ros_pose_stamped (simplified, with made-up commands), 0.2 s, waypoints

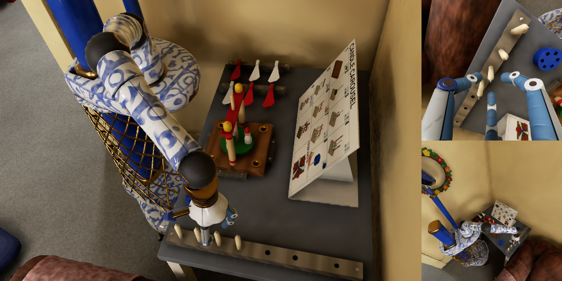R 539 -347 894, -1 -1 -100, -30 96 0, 39, tips 0 -28 146, 24 14 146, -24 14 146. Base. Camera 839 -630 1694, -43 49 -75, 84 52 -14
pose: {position: {x: 0.5386, y: -0.3473, z: 0.8941}, orientation: {x: 0.150, y: -0.989, z: 0.002, w: 0.004}}
gripper: {position: 0.0390}
thumb: {thumb_x: 0.0000, thumb_y: -0.0275, thumb_z: 0.1465}
index: {index_x: 0.0236, index_y: 0.0139, index_z: 0.1464}
middle: {middle_x: -0.0238, middle_y: 0.0140, middle_z: 0.1462}
base: {forward: 0.0000, left: 0.0000, turn_left: 0.000}

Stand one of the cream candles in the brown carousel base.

pose: {position: {x: 0.5386, y: -0.3473, z: 0.8691}, orientation: {x: 0.145, y: -0.989, z: 0.000, w: 0.004}}
gripper: {position: 0.0309}
thumb: {thumb_x: 0.0000, thumb_y: -0.0234, thumb_z: 0.1465}
index: {index_x: 0.0201, index_y: 0.0122, index_z: 0.1464}
middle: {middle_x: -0.0212, middle_y: 0.0122, middle_z: 0.1461}
base: {forward: 0.0005, left: -0.0005, turn_left: 0.000}
